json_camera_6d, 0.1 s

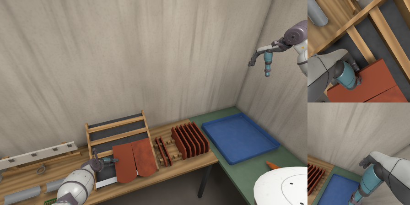R 625 -202 898, 5 79 61, -13 -60 79, 119, tips 21 -14 152, 30 130 154, 6 130 155. L -289 438 1144, 77 5 64, 58 -48 -66, 6, tips 19 -45 151, 25 -71 155, 4 -71 156. Base. Camera 1182, -5 -79 -61
{"right": {"position": [0.625, -0.202, 0.898], "rotation": [-0.990, 0.120, -0.069, -0.128, -0.598, 0.791], "gripper": 0.119, "thumb": [0.021, -0.014, 0.152], "index": [0.030, 0.130, 0.154], "middle": [0.006, 0.130, 0.155]}, "left": {"position": [-0.289, 0.438, 1.144], "rotation": [-0.275, -0.877, 0.393, 0.578, -0.478, -0.661], "gripper": 0.006, "thumb": [0.019, -0.045, 0.151], "index": [0.025, -0.071, 0.155], "middle": [0.004, -0.071, 0.156]}, "base": [0.000, 0.000, 0.000]}

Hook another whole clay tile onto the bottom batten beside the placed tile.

{"right": {"position": [0.626, -0.202, 0.897], "rotation": [-0.990, 0.119, -0.070, -0.128, -0.599, 0.790], "gripper": 0.119, "thumb": [0.021, -0.014, 0.152], "index": [0.030, 0.130, 0.154], "middle": [0.006, 0.130, 0.155]}, "left": {"position": [-0.291, 0.440, 1.153], "rotation": [-0.270, -0.877, 0.397, 0.608, -0.475, -0.636], "gripper": 0.000, "thumb": [0.020, -0.047, 0.151], "index": [0.026, -0.068, 0.154], "middle": [0.004, -0.069, 0.155]}, "base": [0.000, 0.000, 0.000]}
